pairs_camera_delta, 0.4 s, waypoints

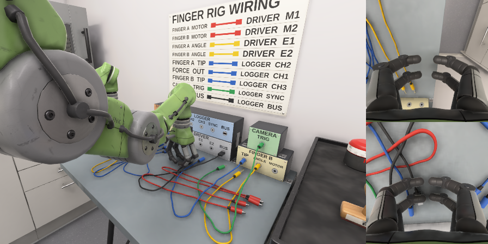R -7 155 690, -1 95 32, -71 -23 66, 7, tips 18 -12 130, 18 11 130, -18 11 131, -18 -10 126. L -303 49 809, -1 95 32, -76 -22 61, 21, tips 18 18 131, 18 -19 130, -18 -18 131, -18 18 131. Base. Camera 370, 1 -95 -32

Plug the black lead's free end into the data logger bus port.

R: position x=-1 y=+6 z=+0 rotation rx=-0.5 ry=-0.5 rz=+0.6 grip=-7 thumb thumb_x=+0 thumb_y=+6 thumb_z=+0 index index_x=+0 index_y=-6 index_z=+0 middle middle_x=+0 middle_y=-6 middle_z=+0 ring ring_x=+0 ring_y=+1 ring_z=+4 | L: position x=+0 y=+0 z=+0 rotation rx=-0.1 ry=+0.0 rz=+0.0 grip=+1 index index_x=+0 index_y=+0 index_z=+0 middle middle_x=+0 middle_y=+0 middle_z=+0 ring ring_x=+0 ring_y=+0 ring_z=+0 | base forward=+0 left=+0 turn_left=+0.0
